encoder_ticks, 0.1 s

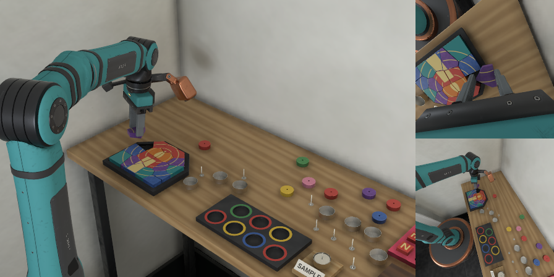R joints -27 -1 109 6 78 46, 543 266 69, -13 5 -99, 36 93 0, 42. Camera -423 -929 992, 61 58 -54, 67 -74 -3
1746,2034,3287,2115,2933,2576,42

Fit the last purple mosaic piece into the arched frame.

1744,2039,3282,2083,2951,2313,31
